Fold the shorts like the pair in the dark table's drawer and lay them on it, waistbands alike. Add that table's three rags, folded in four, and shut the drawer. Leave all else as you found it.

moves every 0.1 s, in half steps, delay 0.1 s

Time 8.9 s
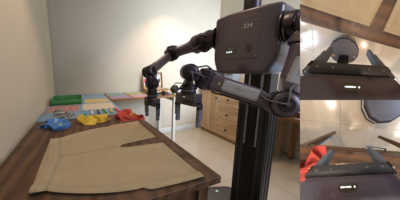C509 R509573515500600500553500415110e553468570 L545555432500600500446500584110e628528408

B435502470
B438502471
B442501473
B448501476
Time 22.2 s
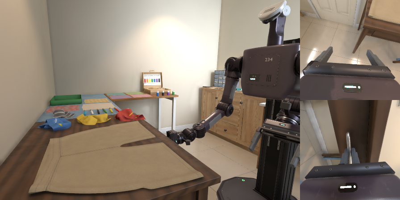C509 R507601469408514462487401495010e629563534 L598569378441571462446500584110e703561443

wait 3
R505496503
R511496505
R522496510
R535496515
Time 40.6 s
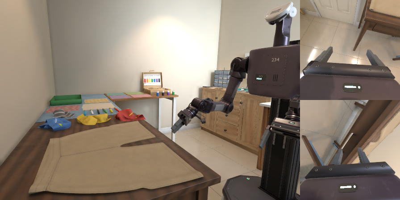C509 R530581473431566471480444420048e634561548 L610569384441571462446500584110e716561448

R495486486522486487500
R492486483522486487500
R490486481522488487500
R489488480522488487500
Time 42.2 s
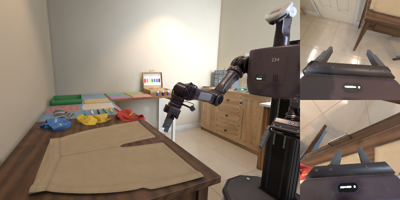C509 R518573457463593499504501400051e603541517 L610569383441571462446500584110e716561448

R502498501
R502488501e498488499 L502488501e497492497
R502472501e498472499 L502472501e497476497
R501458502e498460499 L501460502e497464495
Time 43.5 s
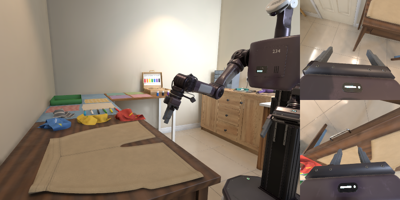C509 R518562457463593499504500400051e603530517 L610558384441571462446500584110e716550448

L490492506496506501500
L478482513491512502500
L466472520487518503500
L453464529482526504500
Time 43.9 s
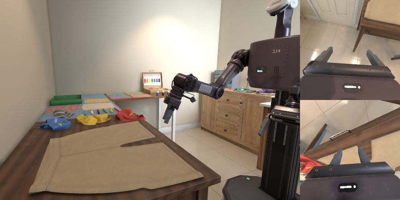C509 R518562457463593499504500400051e603530517 L606555385438569463451503587110e716551443

L442456539476534504500
L437446550472540505500
L434442561466544505500
L431438575459548506500e470502441
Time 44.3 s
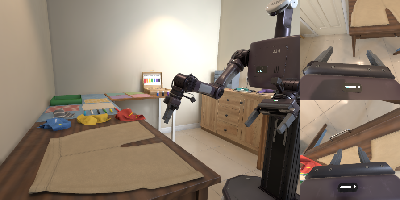C509 R518562457463593499504501400051e603530517 L593545395426560469476520595110e711552433

L434440586455554505500e463500443
L441442598449558505500e463496437
L451450607441562505500e463492428
L461464616435564504500e462484424
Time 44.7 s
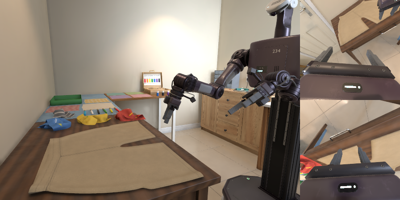C509 R518562457463593499504501400051e603530517 L579532414414548482513554583110e704551417

L476480618431566503500e461476421
L491496615429566502500e463468420
L504512611425568501500e463458420
L515526601425568501500e461450420
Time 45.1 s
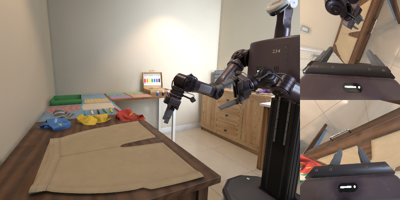C509 R518562457463593499504501400051e603530517 L574529439410543503542586528110e696543398

L526532591431566503500e461448426
L532528583441562505500e461446436
L536520576451558506500e458446446
L539512572461556506500e454446455
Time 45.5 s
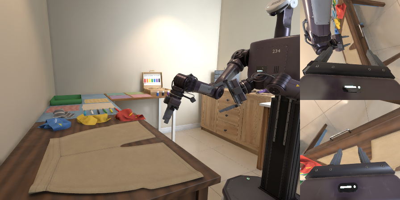C509 R518562457463593499504501400051e603530517 L581536460416547526534584457110e687531383

L544504569468552504500e450446462
L549500565470550503500e448444468
L556502556473548501500e451442473
L560508540471544499500e455440476
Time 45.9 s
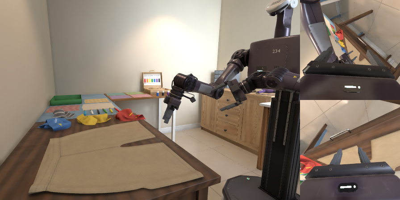C509 R518562457463593499504501400051e603530517 L590537472426552542513572432110e676518376

L560512524469540498500e456436478
L560520507468536496500e461432482
L558526492467532491500e464434487
L553528481466528489500e466434489
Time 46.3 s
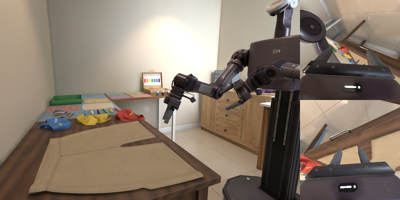C509 R518562457463593499504501400051e603530517 L603541476441565548491554416110e668504371

L548532473468524488500e469432494
L544536466471518484500e472432497
L537538462472514480500e471438501
L531536461475510477500e472442505
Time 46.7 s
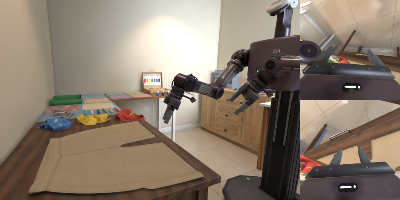C509 R518562457463593499504501400051e603530517 L614550468458583537481532407110e662489370

L528536458478506474500e473438507
L522536454480502474500e475436508
L516532453482498475500e478440513
L515526450481494477500e479446515
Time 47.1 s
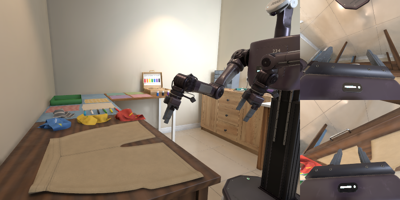C509 R518562457463593499504501400051e603530517 L619558457476594524485521403110e657476372

L513520450483492479500e484448514
L509514449485492479500e488450515
L507512450486490482500e490458516
L504506453487490486500e492464516
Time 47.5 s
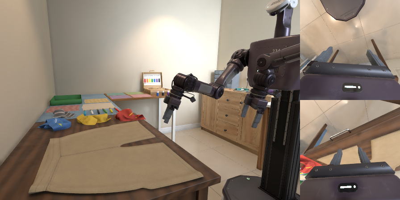C509 R518562457463593499504501400051e603530517 L620561447489599513493512401110e654465375

L503502455487490488500e495464511
L504500460488490489500e495468513
L504498468492492492500e497474512
L502498476493494494500e498480508
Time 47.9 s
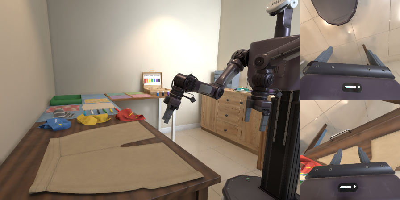C509 R518562457463593499504500400051e603530517 L621562436498600503502503400110e654458378

L503498482495496497500e498488506
L501498490496498499500e497494505
L501500496498498499500
hold
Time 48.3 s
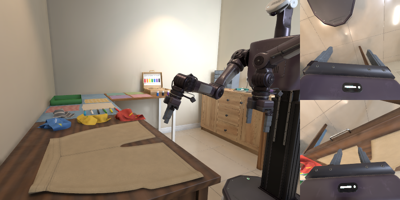C509 R518562457463593499504501400051e603530517 L621562434500600500504500400110e654456378

hold
hold
B502500501
B505499502
B510498504
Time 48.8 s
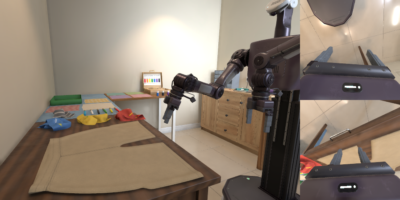C509 R518562456463593499504500400051e602530517 L621562433500600500504500400110e653456378

B515497506
B520496508
B524496510
B527495511
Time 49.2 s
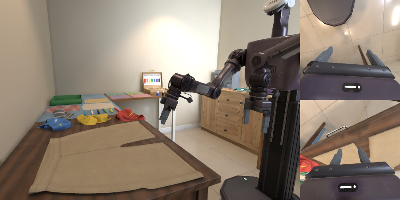C509 R511562451463593498506501400051e593529513 L614562430500600500507500400110e647456375

B531494512
B535493514
B538493516
B541493517
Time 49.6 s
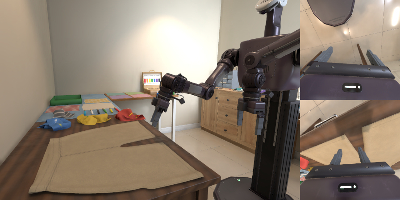C509 R498562440463593497510500401051e577529505 L603562424500600500511500401110e637456370

L502498501 B543493518
B546492519
B548491520
B549491520
